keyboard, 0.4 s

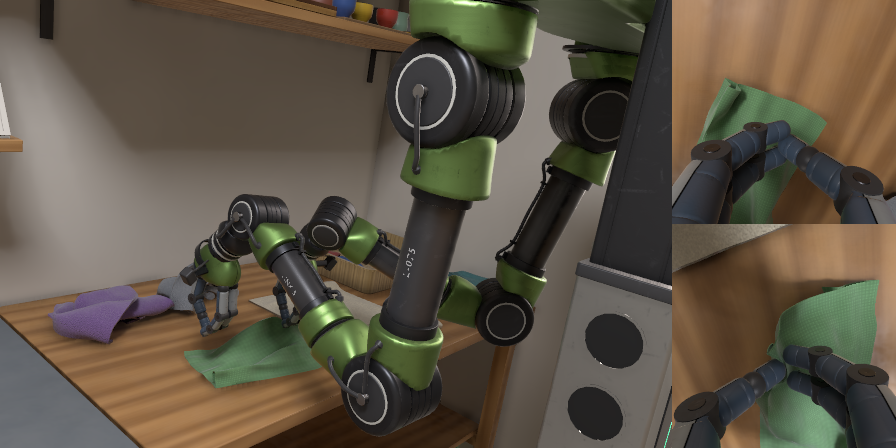R -32 466 1107, -6 100 6, 64 8 -77, 0, tips 0 -8 142, 12 8 144, -12 9 145. L -166 449 990, -6 100 6, -83 -8 55, 0, tips 0 4 144, 12 -4 146, -12 -4 146. Base. Camera 533, 3 23 97, 99 -13 0

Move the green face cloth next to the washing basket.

L> a1 f12 w8 k1 l2 z13 thumb 0 13 1 index 0 -14 0 middle 0 -12 0
